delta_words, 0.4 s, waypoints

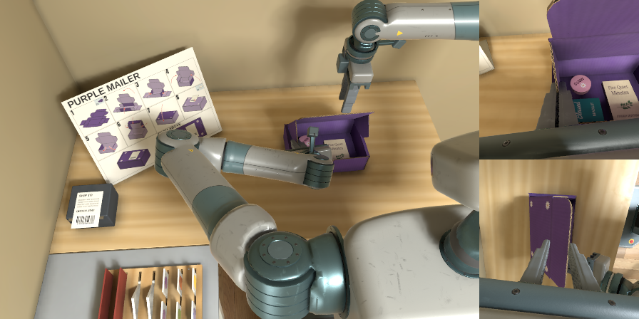R 257 797 717, 0 100 2, -1 2 -100, 35. L 139 973 710, -9 62 78, 99 -4 14, 2. Base. Camera 1081, -3 83 56, 100 3 0

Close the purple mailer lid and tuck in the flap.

R left 8 down 52 away 6 tipnear 1 ccw 6 open 15 L right 0 tipaway 0 close 2 B500500500
